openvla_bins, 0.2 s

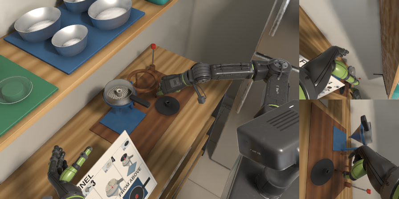R 73 -32 1225, -18 19 97, -96 20 -21, 34, tips 15 13 124, 15 80 126, 6 44 74, -10 40 66, -22 39 60. L -218 143 761, 23 -80 56, 88 -8 -47, 96, tips 15 12 123, 21 -106 124, 4 -106 125, -13 -107 122, -28 -104 102. Base. Camera 1060, 3 -65 -76

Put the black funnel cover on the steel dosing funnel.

140 139 160 127 134 135 89 128 128 128 128 128 128 128 128 128 128 128 128 128 128 128 128 128 128 128 128 128 255 128 128 128 128 128 128 128 128 128 128 128 128 128 128 128 128 128 128
